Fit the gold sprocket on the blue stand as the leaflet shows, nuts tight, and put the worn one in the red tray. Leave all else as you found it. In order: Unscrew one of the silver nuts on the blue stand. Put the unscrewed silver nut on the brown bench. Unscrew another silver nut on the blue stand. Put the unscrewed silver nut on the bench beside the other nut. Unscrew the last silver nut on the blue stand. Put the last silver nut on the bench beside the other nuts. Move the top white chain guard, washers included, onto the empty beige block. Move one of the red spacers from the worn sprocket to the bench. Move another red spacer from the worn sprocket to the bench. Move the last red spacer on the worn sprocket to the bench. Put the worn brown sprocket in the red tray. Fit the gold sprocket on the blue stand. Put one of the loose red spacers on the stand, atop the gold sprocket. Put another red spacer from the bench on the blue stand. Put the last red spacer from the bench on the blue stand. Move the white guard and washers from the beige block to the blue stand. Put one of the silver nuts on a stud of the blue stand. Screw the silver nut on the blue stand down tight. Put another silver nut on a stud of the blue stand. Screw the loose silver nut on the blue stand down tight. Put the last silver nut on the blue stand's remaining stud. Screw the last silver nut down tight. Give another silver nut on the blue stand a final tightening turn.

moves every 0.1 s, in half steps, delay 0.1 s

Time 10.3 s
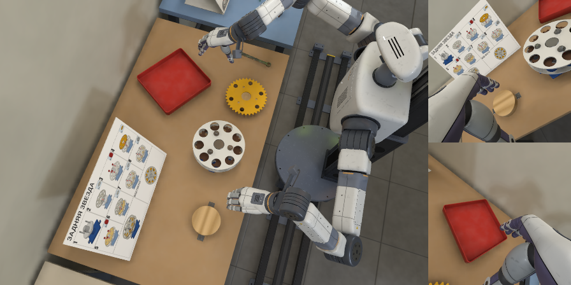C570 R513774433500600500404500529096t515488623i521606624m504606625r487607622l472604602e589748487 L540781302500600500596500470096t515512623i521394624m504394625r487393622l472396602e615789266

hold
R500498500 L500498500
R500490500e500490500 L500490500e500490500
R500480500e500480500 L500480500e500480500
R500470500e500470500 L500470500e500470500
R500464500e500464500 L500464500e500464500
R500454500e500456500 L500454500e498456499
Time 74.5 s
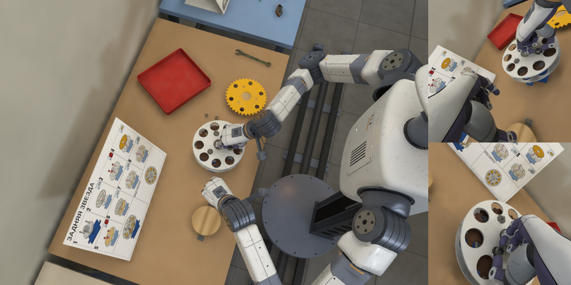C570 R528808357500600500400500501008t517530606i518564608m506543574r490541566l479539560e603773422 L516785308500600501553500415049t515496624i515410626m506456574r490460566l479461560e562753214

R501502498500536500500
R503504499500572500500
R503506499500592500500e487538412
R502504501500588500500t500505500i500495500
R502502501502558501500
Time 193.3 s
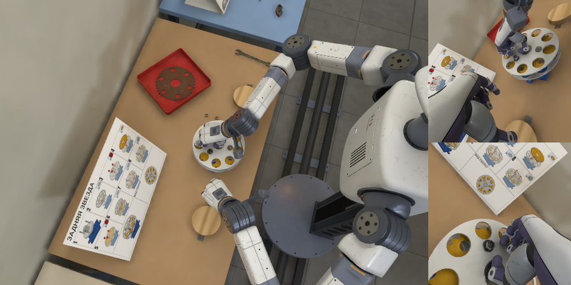C570 R508808358500600501400500501009t518530607i518564608m506543574r490540566l479539560e584754426 L516786307500600499553499415049t515497624i515409625m506456574r490460566l478461560e560746211

R504500418
R533498443
R535498500t504502499
R523502569t501501500
R495502584
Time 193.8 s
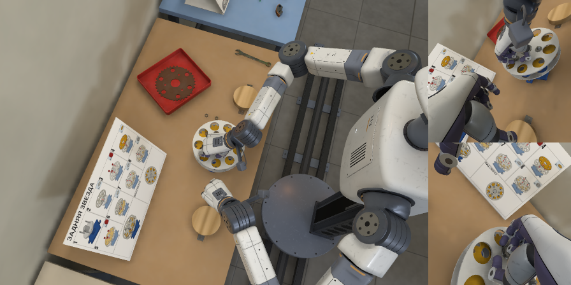C570 R512808350500600501400500501009t518530607i518564608m506543574r490540566l479539560e581755420 L516786306500600500553500415049t515497624i515409625m506456574r490460566l478461560e560746211

R466504566e502480523
R462504516
R477500439
R504498418
R533498443t501501499
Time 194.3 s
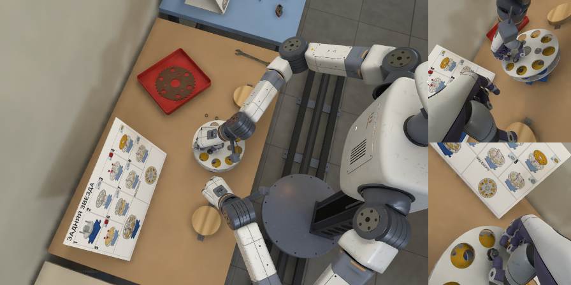C570 R508808350500600500400500501010t515528608i518564608m506543574r490540566l479539560e579755419 L516786308500600499553499415049t515497624i515409625m506456574r490460566l478461560e560746211

R536500503e515502521
R524502567e532488558
R495500584
R466504566
R461504518
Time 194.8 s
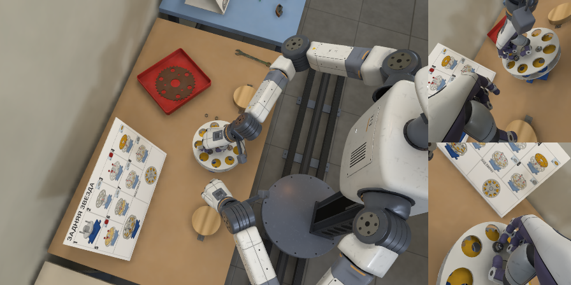C570 R509808358500600501400500501009t518530606i517565608m506543574r490540566l479539560e583753426 L516786306500600500553500415049t515497624i515409625m506456574r490460566l478461560e561746211

R477498439
R505500420
R533498443e493510481
R536500499t505502499
R521502565t501501500
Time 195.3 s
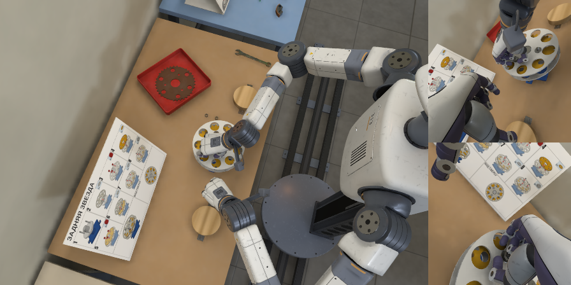C570 R511808347500600500400500501009t517529606i518564608m506543574r490540566l479539560e579755418 L516786307500600499553499415049t515497624i515409625m506456574r490460566l478461560e560746211

R494502581
R467502562
R463502510
R478500441e465500450
R504500425
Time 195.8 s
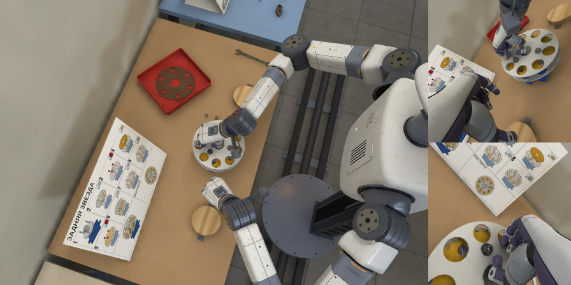C570 R507808356500600500400500501008t518530606i518564608m506543574r490540566l479539560e582754424 L516786308500600499553499415049t515497624i515409625m506456574r490460566l478461560e560747211

R532498449
R535498500t504502499
R522500559
R493502571
R466504559
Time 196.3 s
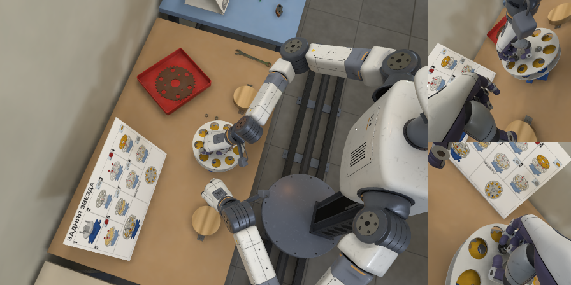C570 R512808351499600499400499499010t518530606i519568609m506543574r490540566l479539560e582755423 L516786306500600500553500415049t515497624i515409625m506456574r490460566l478461560e561746211

R462504512
R478500449e466500453 L501500503
R498498431
R514496450
R514498485t505503499
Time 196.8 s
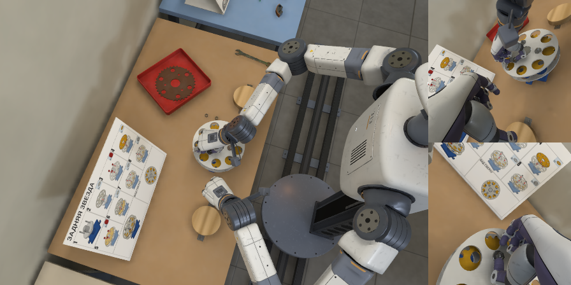C570 R507808350500600500400500501010t516528607i518564608m506543574r490540566l479539560e579754420 L516786308500600499553499415049t515497624i515409625m506456574r490460566l478461560e560747211

R508502526
R503500537
R502500523
hold
Rt500499500
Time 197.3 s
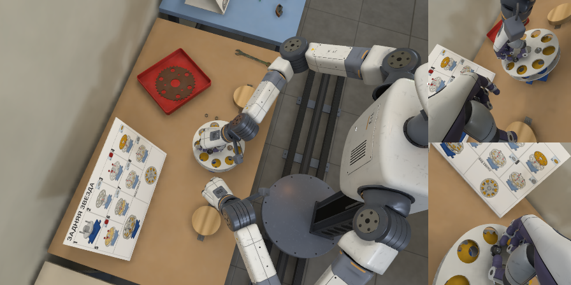C570 R509808354500600500400500501008t518530607i518564608m506543574r490540566l479539560e581754422 L516786307500600499553499415049t515497624i515409625m506456574r490460566l478461560e560746211

hold
R502500497
R512500481
R521500470499500497500
R516500508
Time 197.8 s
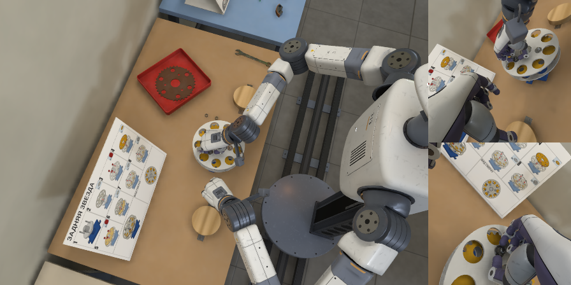C570 R510808351500600500400500501009t518529607i518564608m506543574r490540566l479539560e581755421 L516786307500600499553499415049t515497624i515409625m506456574r490460566l478461560e560747211

R502500558e522486544
R478500562e511480535
R459504550i499498499
R470500479
R490500433
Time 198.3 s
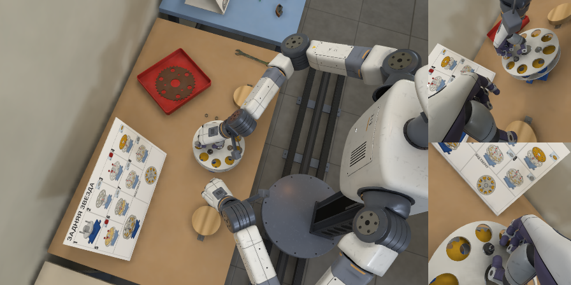C570 R507808357501600500400501501009t518529607i518564608m506543574r490540566l479539560e582753425 L516786307500600499553499415049t515497624i515409625m506456574r490460566l478461560e560746211

R519498434
R537498464t506502499
R528502531502500501500e522496537
R510502572e528486553
R481500561e513484532
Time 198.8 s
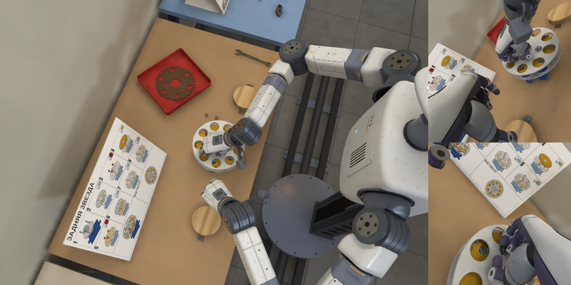C570 R511808351500600500400500500010t518530606i518567608m506543574r490540566l479539560e581755421 L516786306500600500553500415049t515497624i515409625m506456574r490460566l478461560e560746211

R464502527e493490500
R467498466e473500464
R487500431e471508449
R508500441
R519500462t508502500
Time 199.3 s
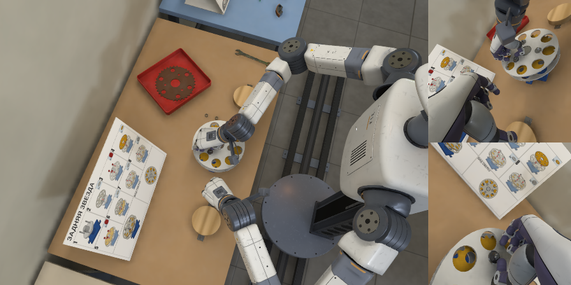C570 R506808352501600501400501502010t506528606i518564608m506543574r490540566l479539560e579753420 L516786308500600499553499415049t515497624i515409625m506456574r490460566l478461560e560746211

R514502497t510503499
R505502529t503501500
R501500529t501500500
hold
R501500503t499499500
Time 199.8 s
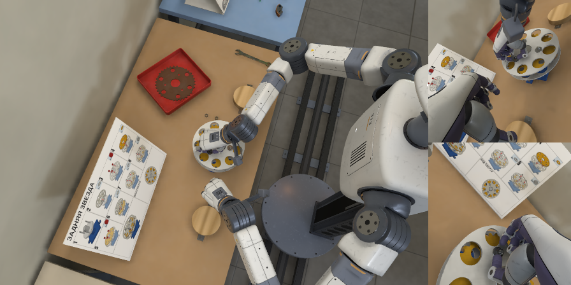C570 R509808353500600500400500501008t518530606i518564608m506543574r490540566l479539560e581754421 L516786307500600499553499415049t515497624i515409625m506456574r490460566l478461560e561746211

hold
hold
hold
R501500503500466500500
R499502502500432500500e504464540
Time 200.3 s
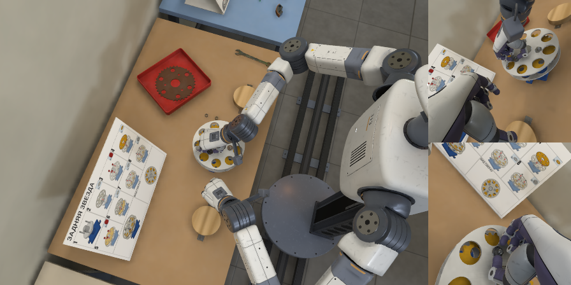C570 R509808352501600500400501493009t518530607i518564608m506543574r490540566l479539560e581753423 L516786307500600499553499415049t515497624i515409625m506456574r490460566l478461560e561746211

R499502502500416500500
R500502500498414499500
R498500499498420499500
R497500501497424501500
R497500501497428501500
